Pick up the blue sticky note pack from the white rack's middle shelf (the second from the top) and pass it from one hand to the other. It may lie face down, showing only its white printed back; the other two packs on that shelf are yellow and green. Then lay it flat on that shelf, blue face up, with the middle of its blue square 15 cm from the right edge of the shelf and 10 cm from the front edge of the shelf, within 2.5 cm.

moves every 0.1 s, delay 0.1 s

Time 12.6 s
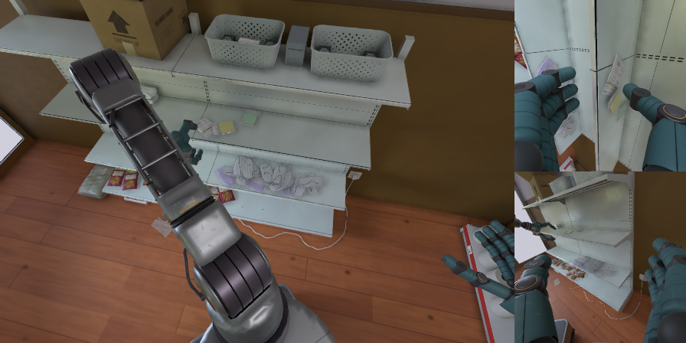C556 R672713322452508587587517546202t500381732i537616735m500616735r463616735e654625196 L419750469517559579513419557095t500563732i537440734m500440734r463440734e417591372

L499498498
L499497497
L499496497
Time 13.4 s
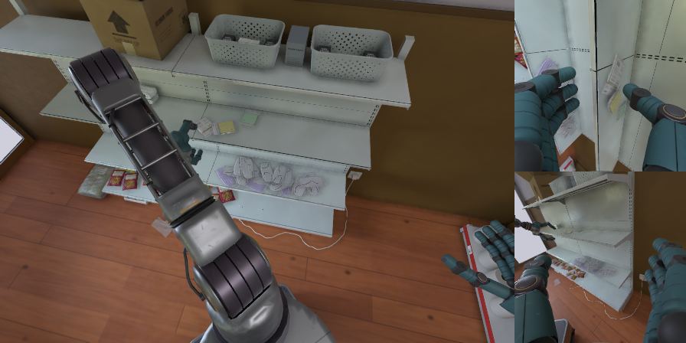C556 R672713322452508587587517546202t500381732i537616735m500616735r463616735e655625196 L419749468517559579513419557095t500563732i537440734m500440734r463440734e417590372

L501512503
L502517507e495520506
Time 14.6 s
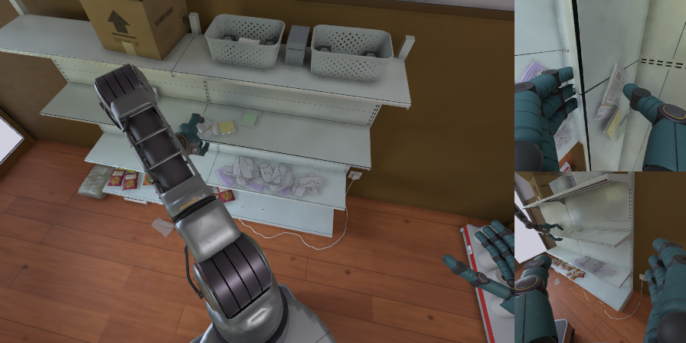C556 R672713322452508587587517546202t500381732i537616735m500616735r463616735e654625196 L424760490517559579512419558095t500563732i537440734m500440734r463440734e419606381

hold
hold
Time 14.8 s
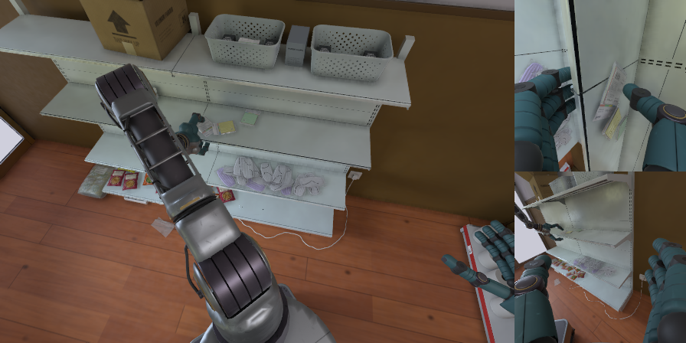C556 R672713322452508587587517546202t500381732i537616735m500616735r463616735e654625196 L424760491517559579512419558095t500563732i537440734m500440734r463440734e419606381

hold
R500498498 L500499499
L500501499
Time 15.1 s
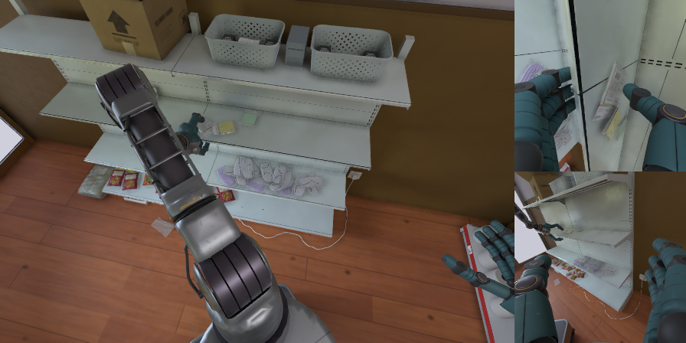C556 R672713322452508587587517546202t500381732i537616735m500616735r463616735e654625196 L424760491517559579512419557095t500563732i537440734m500440734r463440734e420606381

L500503499
L499503498
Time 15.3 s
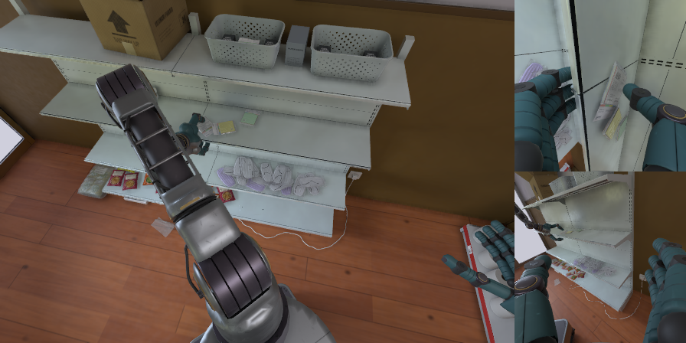C556 R672713322452508587587517546202t500381732i537616735m500616735r463616735e654625196 L424761491517559579512419558095t500563732i537440734m500440734r463440734e420606381

L499502498
L499502499
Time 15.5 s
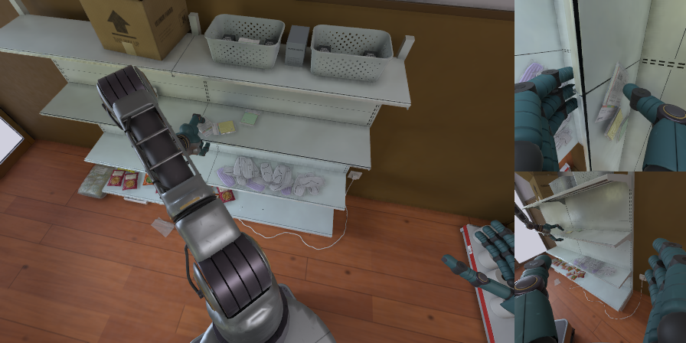C556 R672713322452508587587517546202t500381732i537616735m500616735r463616735e654625196 L424762491517559579512419557095t500563732i537440734m500440734r463440734e419607381

L499502499
L500503499
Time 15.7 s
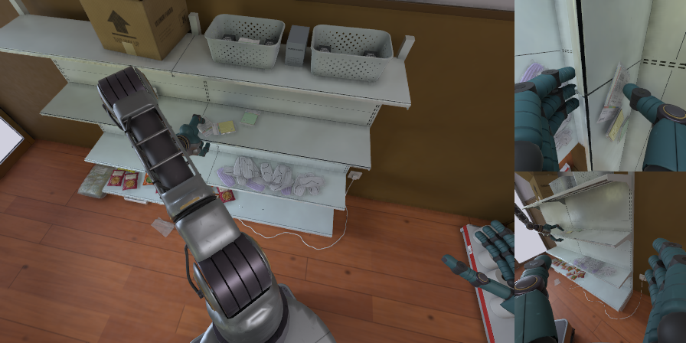C556 R672713322452508587587517546202t500381732i537616735m500616735r463616735e654625196 L424763491517559579512419557095t500563732i537440734m500440734r463440734e419608382

R499498499 L500503499
L500502498
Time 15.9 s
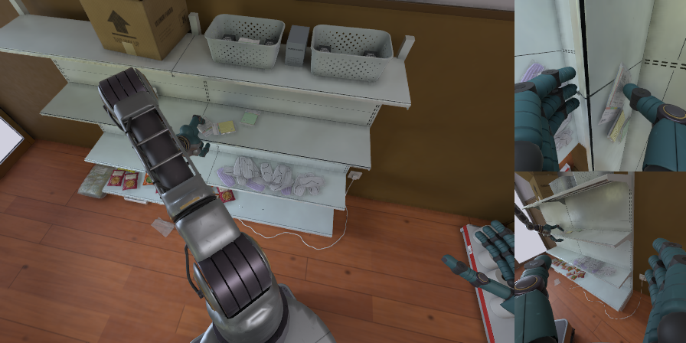C556 R672713322452508587587517546202t500381732i537616735m500616735r463616735e654625196 L424764491517559579512419557095t500563732i537440734m500440734r463440734e419609382

L500497499t500499500
L500497499
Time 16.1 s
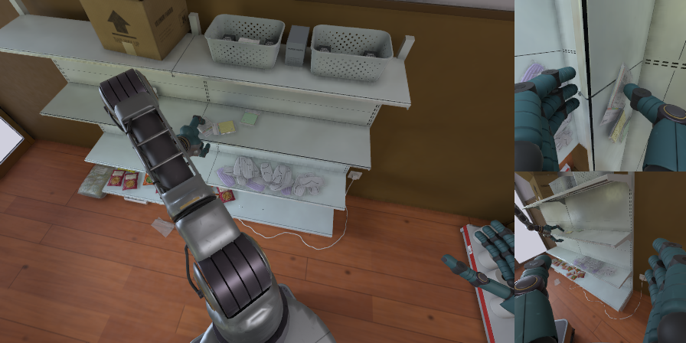C556 R672713322452508587587517546202t500381732i537616735m500616735r463616735e654625196 L424764491517558579512419557096t500564732i537440734m500440734r463440734e419610382

Lt500498500
R500499498 Lt500498500
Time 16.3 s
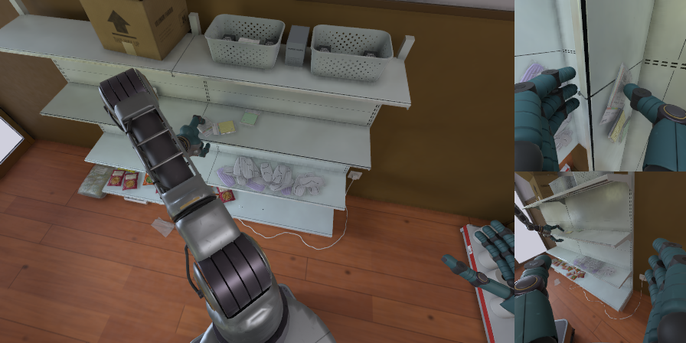C556 R672713322452508587587517546202t500381732i537616735m500616735r463616735e654625196 L424764491517559579512419557096t500564732i537440734m500440734r463440734e419609382

hold
Lt500497500
Rt500502500i500498500m500498500r500498500
Rt500507500i500493500m500493500r500493500 L499499498
Rt500511500i500488500m500488500r500488500 L499501498
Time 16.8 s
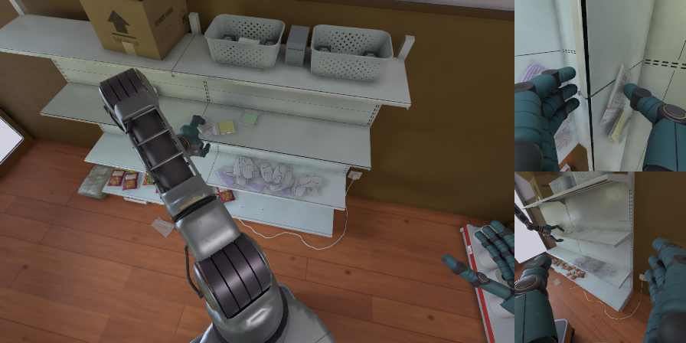C556 R672713322452508587587517546202t500381732i537616735m500616735r463616735e654625196 L424764491517559579512419557096t500564732i537440734m500440734r463440734e419609382

Rt500510500i500489500m500489500r500489500 L498501495t500497500
Rt500508499i500489499m500489499r500489499 L496501491501500500500
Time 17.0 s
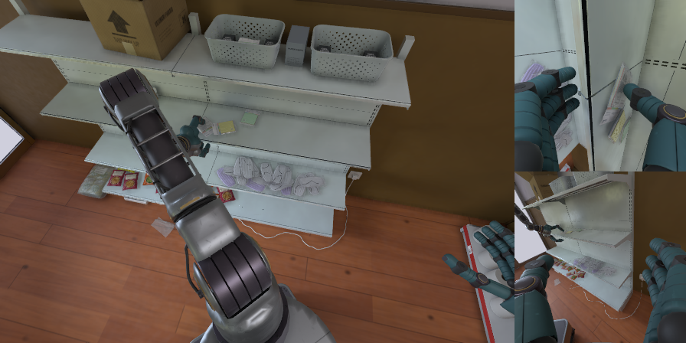C556 R672713322452508587587517546191t500388732i537608735m500608735r463608735e654625196 L424764491517558579512419557096t500564732i537440734m500440734r463440734e419610382

Rt500507499i500489499m500489499r500489499 L492501484503500500500t500496500
Rt500506500i500489500m500489500r500489500 L488502477504500499500
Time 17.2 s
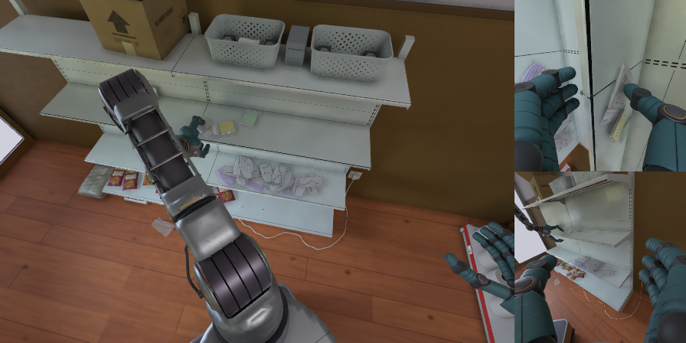C556 R672713322452508587587517546178t500394732i537601735m500601735r463601735e654625196 L423764490517558580512418557096t500564732i537440734m500440734r463440734e419610382

Rt500507500i500488500m500488500r500488500 L486503472504500499500t500495500
Rt500508500i500487500m500487500r500487500 L486503470505500498500
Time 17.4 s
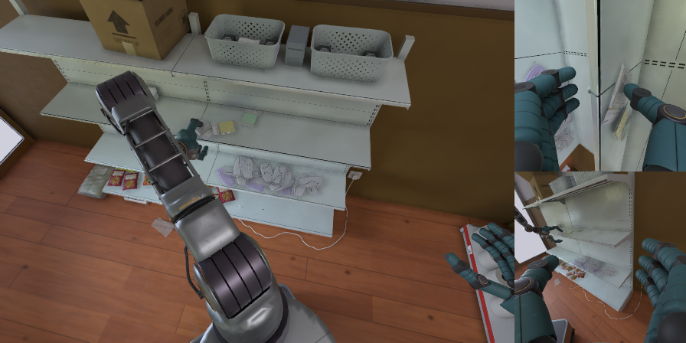C556 R672713322452508587587517546167t500398732i537593734m500593734r463593734e654625196 L421765486517555582512417554096t500564732i537440734m500440734r463440734e416611380

R500498499t500509500i500488500m500488500r500488500 L487503471505500498500
Rt500509499i500488500m500488500r500488500 L488503473505501499500t500494500
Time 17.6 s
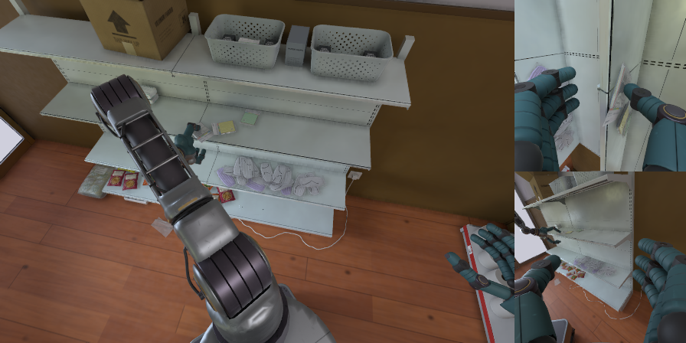C556 R672713322452508587587517546154t500402732i537585734m500585734r463585734e654625196 L418765480517552583511415551096t500564732i537440734m500440734r463440734e413612379

Rt500510499i500488500m500488500r500488500 L491502480503501499500
Rt500510500i500488500m500488500r500488500 L493502486502500499500
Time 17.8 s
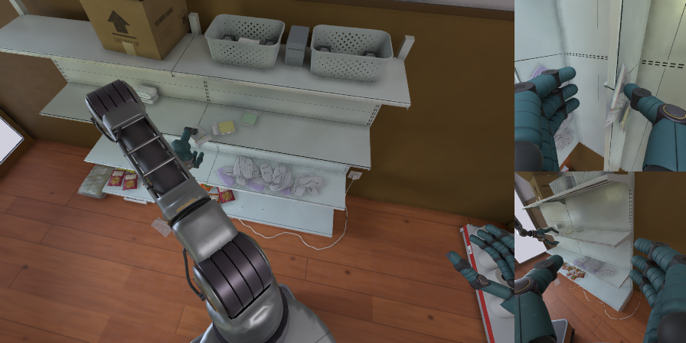C556 R672713322452508587587517546142t500408732i537578734m500578734r463578734e654625196 L416765475518549585511413548096t500564732i537440734m500440734r463440734e410614377

Rt500511500i500488500m500488500r500488500 L497501492
Rt500512500i500488500m500488500r500488500 L499500496t500494499
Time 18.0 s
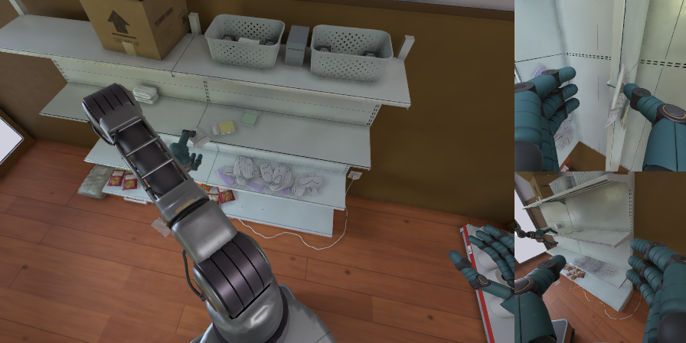C556 R672713322452508587587517546128t500414732i537570734m500570734r463570734e655625196 L414766472518547586510412546096t500564732i537440734m500440734r463440734e408616376

Rt500512500i500488500m500488500r500488500 L500494500
Rt500512500i500488500m500488500r500488500 L500488503t500493499
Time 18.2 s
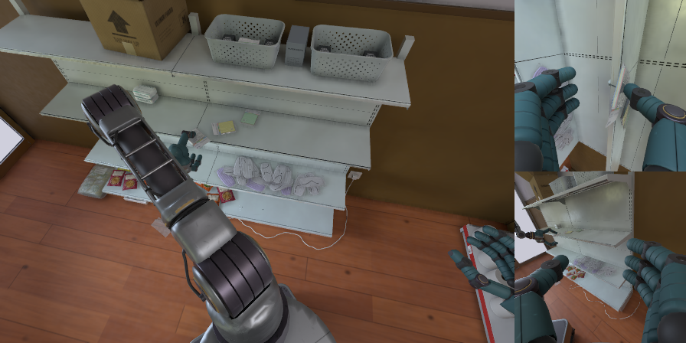C556 R672713322452508587587517546114t500420732i537563734m500563734r463563734e655625196 L414766472518547587510412546096t500564732i537440734m500440734r463440734e408616375

Rt500511500i500488500m500488500r500488500 L500489503
Rt500512500i500495500m500495500r500495500 L500493501t500501500
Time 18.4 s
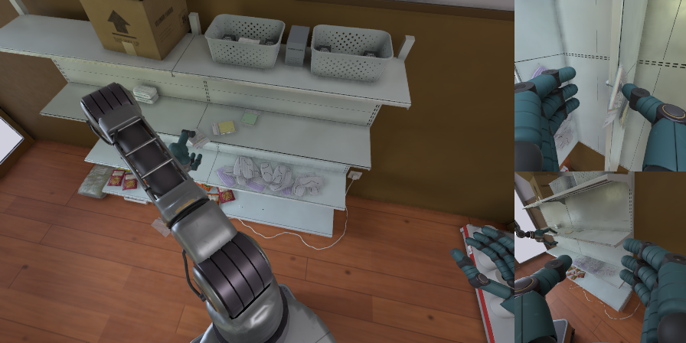C556 R672713322452508587587517546100t500427732i537555734m500555734r463555734e655625196 L414764472518547586510412546092t500559732i537440734m500440734r463440734e409614375

Rt500512500i500495500m500495500r500495500 Lt500504500
Rt500512500i500496500m500496500r500496500
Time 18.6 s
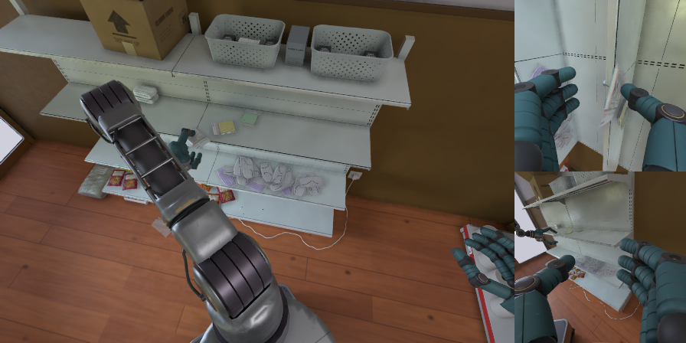C556 R672713322452508587587517546087t500434732i537549735m500549735r463549735e654625196 L414763473518547586510412546090t500558731i537440734m500440734r463440734e409613375

Rt500512500 Lt500503500
Rt500501500i500499500m500499500r500499500
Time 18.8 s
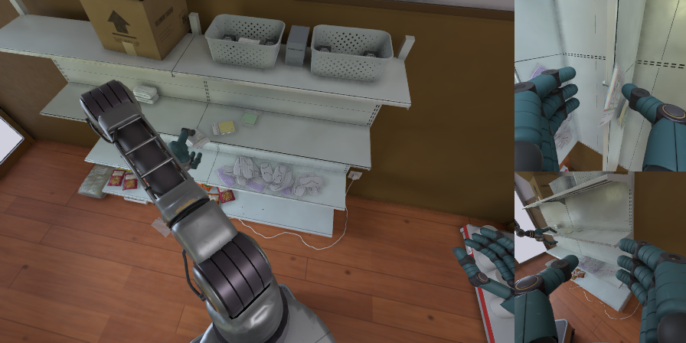C556 R672713322452508587587517546078t500441732i537547735m500547735r463547735e655625196 L414763473518547586510412546093t500561731i537440734m500440734r463440734e409612375

R499498498t500505499i500496499m500496499r500496499 L500498499
R499497497t500504500i500499500m500499500r500499500
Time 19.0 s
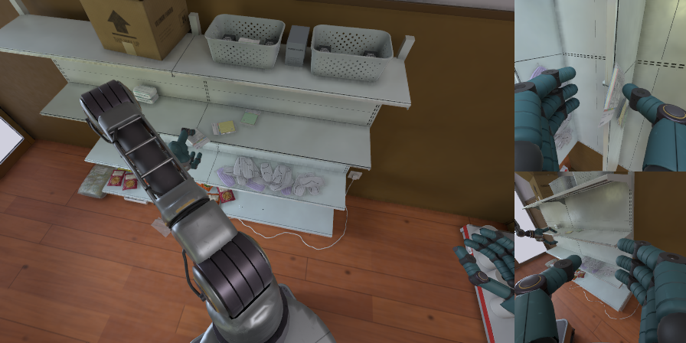C556 R672713322452508587587517546072t500446732i537546735m500546735r463546735e655625196 L414763473518547586510412546094t500562731i537440734m500440734r463440734e409613375

Rt500505500
Rt500504500 L500497499
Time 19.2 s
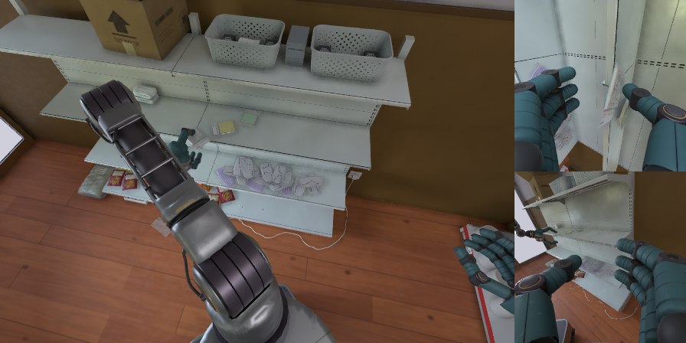C556 R672713321452508587587517546068t500447732i537544734m500544734r463544734e654625196 L414763473518547586510412546094t500562731i537440734m500440734r463440734e409613375

Rt500506499i500497500m500497500r500497500
Rt500502500i500501500m500501500r500501500
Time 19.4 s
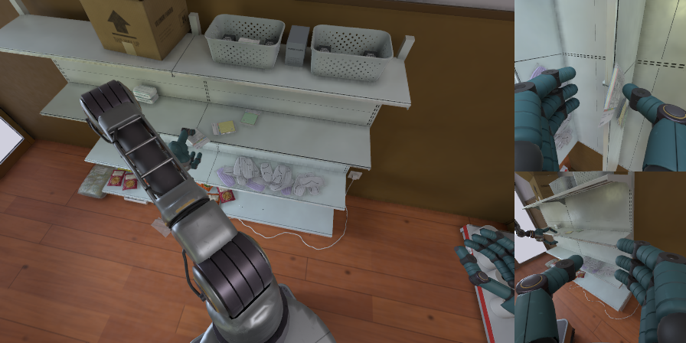C556 R672712321452508587587517546067t500450732i537545734m500545734r463545734e655624196 L414763473518547586510412546094t500562731i537440734m500440734r463440734e409613375

Ri500501500m500501500r500501500 Lt500496500i500504500m500504500r500504500
L500497499t500495500i500505500m500505500r500505500
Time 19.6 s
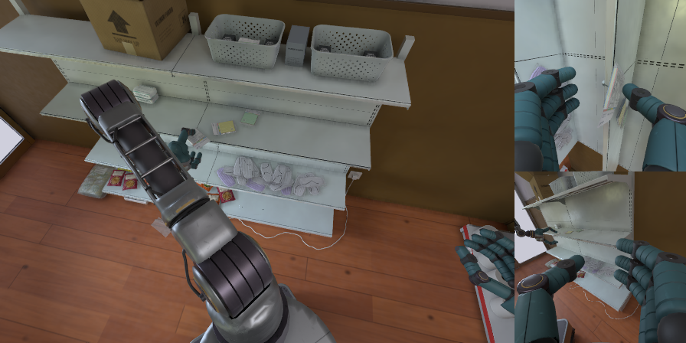C556 R672712321452508587587517546063t500453731i537544734m500544734r463544734e654625196 L415762473518547586510412546094t500562731i537440734m500440734r463440734e409612375

L500495499i500505500m500505500r500505500
L500494498t500495500i500505500m500505500r500505500
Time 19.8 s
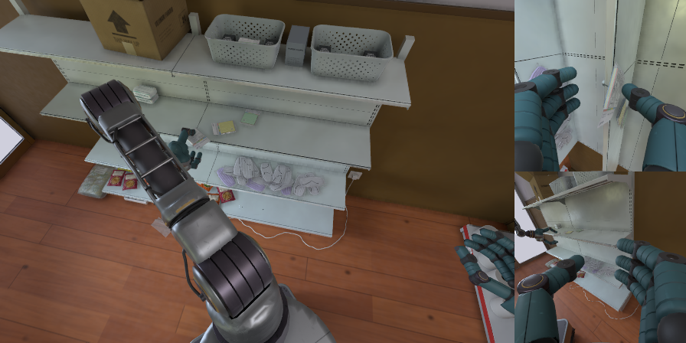C556 R672712321452508587587517546064t500452732i537545734m500545734r463545734e654624196 L415762473518547586510412546089t500559731i537443734m500443734r463443734e409612375

L500494498t500496500i500505500m500505500r500505500
L500495498t500495500i500505500m500505500r500505500
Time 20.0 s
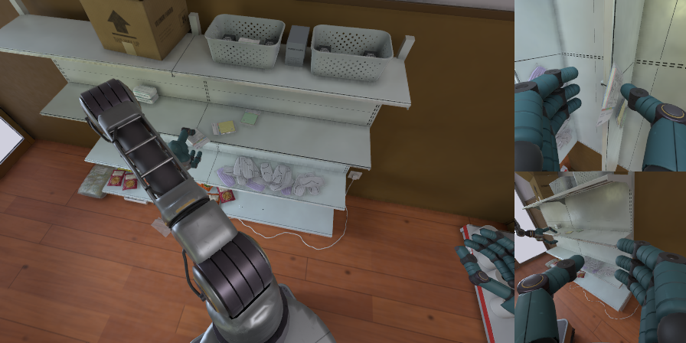C556 R672712321452508587587517546065t500452732i537545734m500545734r463545734e654625196 L415761473518547586510412546084t500557731i537445734m500445734r463445734e409611375

L501496499t500496500i500505500m500505500r500505500
L501496499t500496500i500505500m500505500r500505500
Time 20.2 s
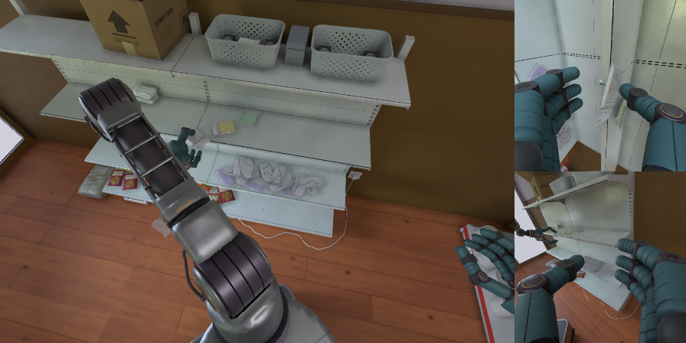C556 R672712321452508587587517546065t500452732i537545734m500545734r463545734e654625196 L415761473518547586510412546078t500555732i537448734m500448734r463448734e410611375

L500495499t500496500i500505500m500505500r500505500
L500494498t500496500i500505500m500505500r500505500
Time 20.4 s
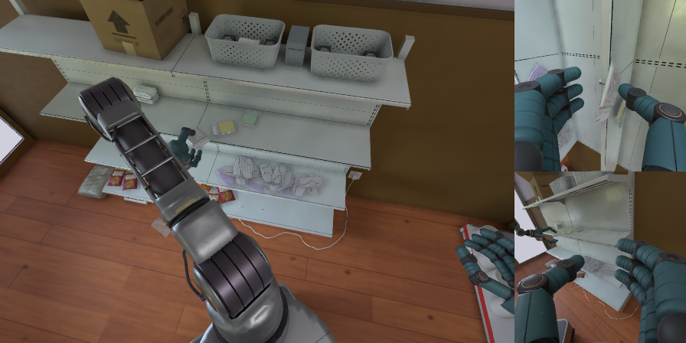C556 R672712321452508587587517546065t500452732i537545734m500545734r463545734e654625196 L415760473518547586510412546073t500552732i537451734m500451734r463451734e410610375

L500495498t500496500i500505500m500505500r500505500
L500495499t500496500i500505500m500505500r500505500
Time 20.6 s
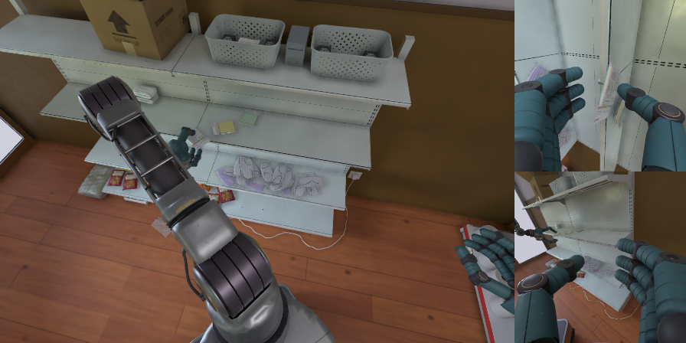C556 R672712321452508587587517546065t500452732i537545734m500545734r463545734e654625196 L415760473518547586510412546068t500550732i537454734m500454734r463454734e410610375

L500495499t500496500i500505500m500505500r500505500
L500495499t500496500i500505500m500505500r500505500
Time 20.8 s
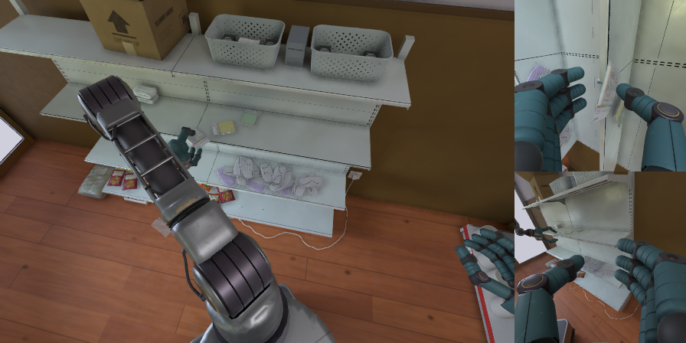C556 R672712321452508587587517546065t500452732i537545734m500545734r463545734e654625196 L415759473518547586510412546063t500548732i537457734m500457734r463457734e410609375

L500495498t500496500i500505500m500505500r500505500
Lt500496500i500505500m500505500r500505500
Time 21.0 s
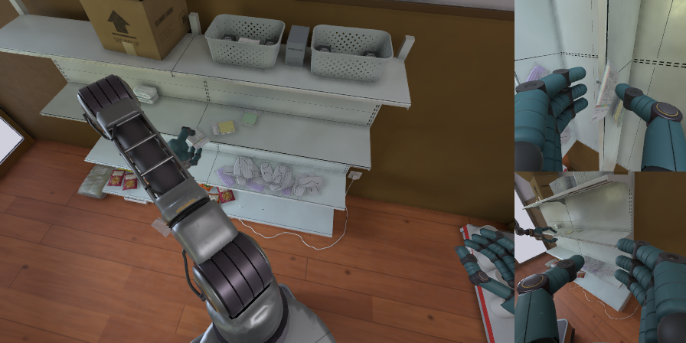C556 R672712321452508587587517546065t500452732i537545734m500545734r463545734e654625196 L415758473518547586510412546057t500546732i537460734m500460734r463460734e410608375

L500496498t500496500i500505500m500505500r500505500
L500496499t500496500i500505500m500505500r500505500
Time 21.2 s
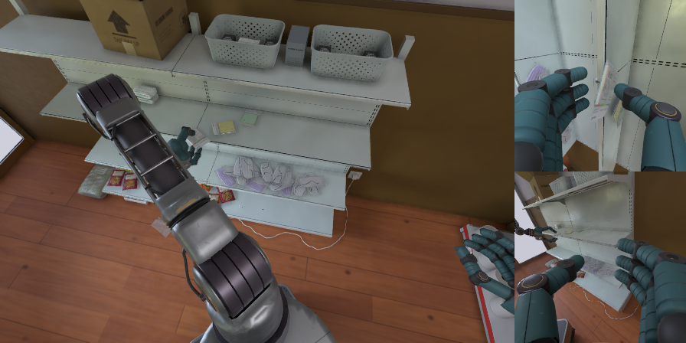C556 R672712321452508587587517546065t500452732i537545734m500545734r463545734e654625196 L415758473518547586510412546053t500544732i537463734m500463734r463463734e410608375

L500495499t500496500i500505500m500505500r500505500
Lt500496500i500505500m500505500r500505500
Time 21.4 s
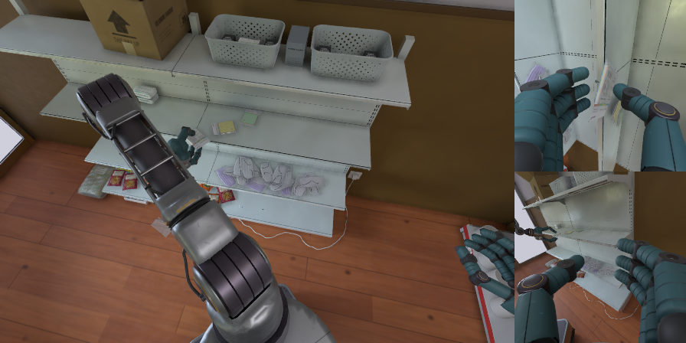C556 R672712321452508587587517546065t500452732i537545734m500545734r463545734e654625196 L415757473518547586510412546047t500541732i537466734m500466734r463466734e410607375

L500496498t500496500i500505500m500505500r500505500
Lt500496500i500505500m500505500r500505500
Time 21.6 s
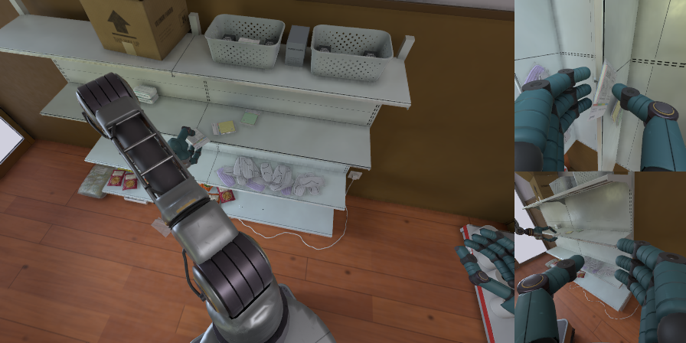C556 R672712321452508587587517546065t500452732i537545734m500545734r463545734e654625196 L415757473518547586510412546041t500539731i537470734m500470734r463470734e410607374

L500496498t500496500i500505500m500505500r500505500
Lt500496500i500505500m500505500r500505500
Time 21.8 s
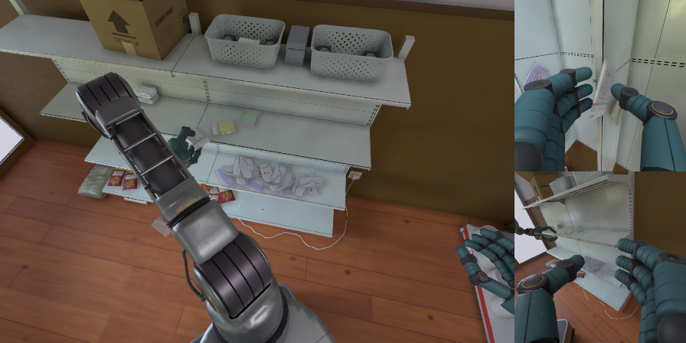C556 R672712321452508587587517546065t500452732i537545734m500545734r463545734e654625196 L415757473518547586510412546036t500537731i537473734m500473734r463473734e410607374

Lt500496500i500505500m500505500r500505500
Lt500496500i500505500m500505500r500505500
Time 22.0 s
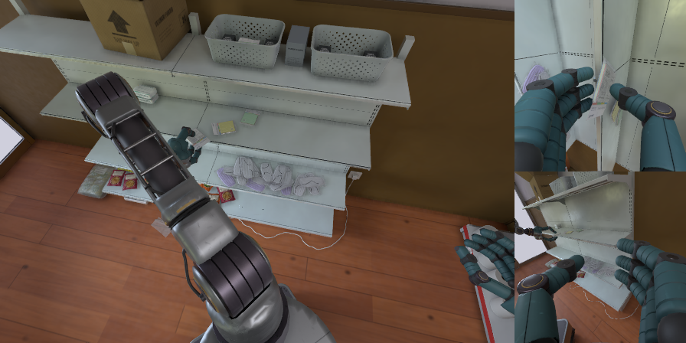C556 R672712321452508587587517546065t500452732i537545734m500545734r463545734e654625196 L416756472518547586510412546030t500534731i537476734m500476734r463476734e411606374

Lt500496500i500505500m500505500r500505500
L499497499t500496500i500505500m500505500r500505500
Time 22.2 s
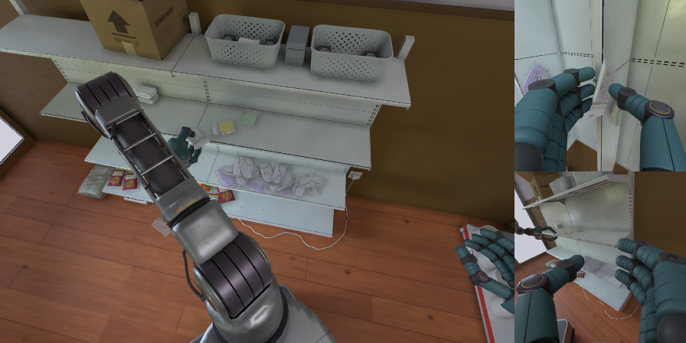C556 R672712321452508587587517546065t500452732i537545734m500545734r463545734e654625196 L416756472518547586510412546025t500532731i537479734m500479734r463479734e410606374

Lt500496500i500505500m500505500r500505500
Lt500496500i500505500m500505500r500505500
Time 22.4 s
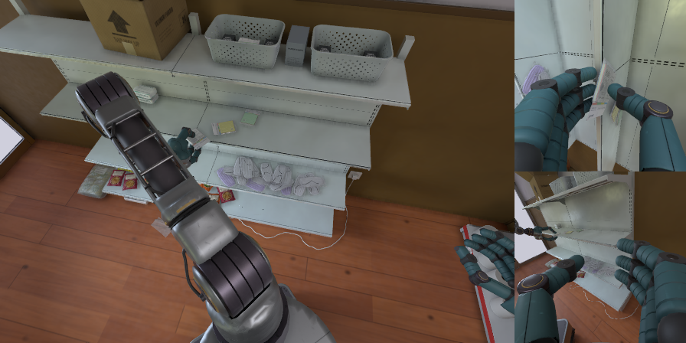C556 R672712321452508587587517546065t500452732i537545734m500545734r463545734e654625196 L416756472518547586510412546020t500530731i537482734m500482734r463482734e411606374

L500498499t500496500i500505500m500505500r500505500
Lt500496501i500505500m500505500r500505500
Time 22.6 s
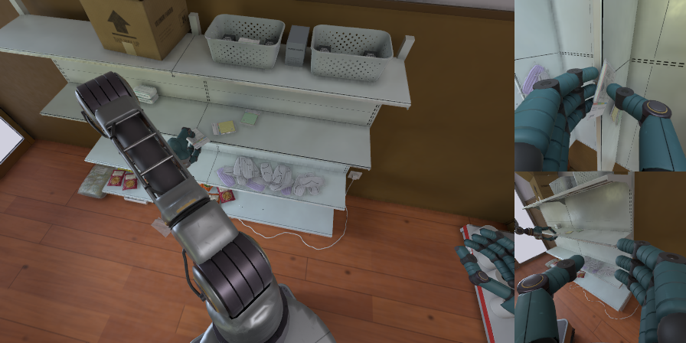C556 R672712321452508587587517546065t500452732i537545734m500545734r463545734e654625196 L415756472518547586510412546016t500528731i537484734m500484735r463484734e410606374

Lt500496501i500505500m500505500r500505500
Lt500499500i500500499m500501500r500500499
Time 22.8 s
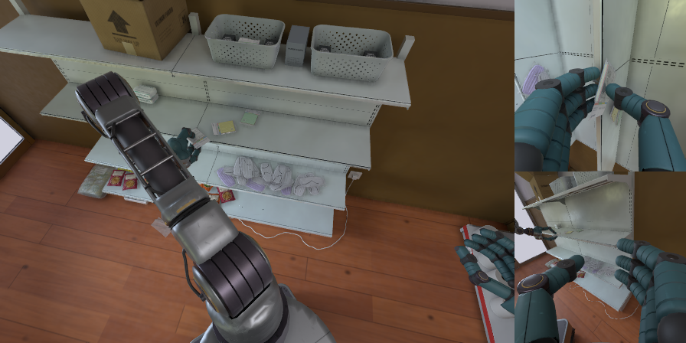C556 R672712321452508587587517546065t500452732i537545734m500545734r463545734e654625196 L415756472518547586510412546012t500526731i537487735m500486735r463487735e411606374

Lt500495497i500501499m500503498r500501499
Lt500490495i500503498m500505497r500503498
